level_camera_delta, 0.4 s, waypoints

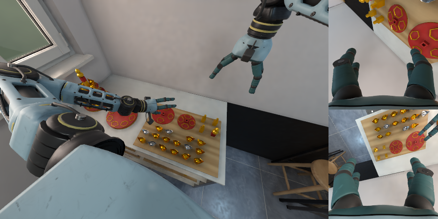R 238 235 315, 0 100 0, -81 0 59, 112, tips 19 -66 131, 19 66 131, -19 66 131, -19 -66 131. L 5 474 389, 76 51 40, -62 75 21, 112, tips 19 66 131, 19 -66 131, -19 -66 131, -19 66 131. Base. Head 36 52. Camera 1455, 0 79 61, 100 0 0

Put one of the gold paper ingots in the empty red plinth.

R500500500500500500500 L498538375539618533500i500500500m500500500 B500500500 E500500
